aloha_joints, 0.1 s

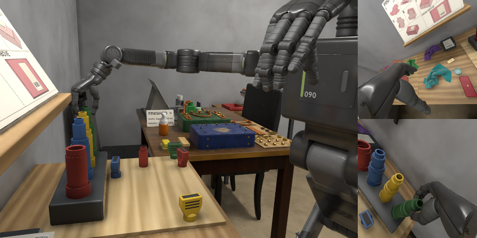R joints 91 64 -86 55 94 -57 -10, 580 -557 236, 0 0 -100, 100 0 0, 33, tips 15 21 124, 24 68 125, 6 68 125, -10 43 56, -22 42 50. L joints 99 41 -64 109 71 -102 61, 468 159 406, 0 0 -100, -100 0 0, 96, tips 15 12 123, 21 -106 124, 4 -106 125, -13 -107 122, -28 -104 102. Torso joints 335. Base. Camera 821 406 434, -54 -81 -22, -84 55 2
[1.722, 0.723, -1.115, 1.911, 1.244, -1.783, 1.065, 1.00, 0.015, 0.012, 0.123, 0.021, -0.106, 0.124, 0.004, -0.106, 0.125, -0.013, -0.107, 0.122, -0.028, -0.104, 0.102, 1.583, 1.111, -1.498, 0.967, 1.636, -0.989, -0.176, 0.34, 0.015, 0.021, 0.124, 0.024, 0.068, 0.125, 0.006, 0.068, 0.125, -0.010, 0.043, 0.056, -0.022, 0.042, 0.050, 0.335, 0.000, 0.000, 0.000]

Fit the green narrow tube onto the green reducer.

[1.721, 0.725, -1.114, 1.912, 1.244, -1.783, 1.065, 1.00, 0.015, 0.012, 0.123, 0.021, -0.106, 0.124, 0.004, -0.106, 0.125, -0.013, -0.107, 0.122, -0.028, -0.104, 0.102, 1.585, 1.112, -1.497, 0.969, 1.635, -0.992, -0.176, 0.45, 0.015, 0.014, 0.124, 0.024, 0.076, 0.125, 0.007, 0.077, 0.125, -0.010, 0.041, 0.059, -0.021, 0.040, 0.052, 0.335, 0.000, 0.000, 0.000]
